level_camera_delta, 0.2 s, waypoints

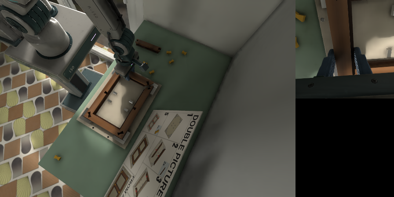R -87 622 336, 0 100 0, -49 0 -87, 33. Base. Camera 1522, -1 94 33, 100 1 0

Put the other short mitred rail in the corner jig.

R500515500500499500490 B500500500
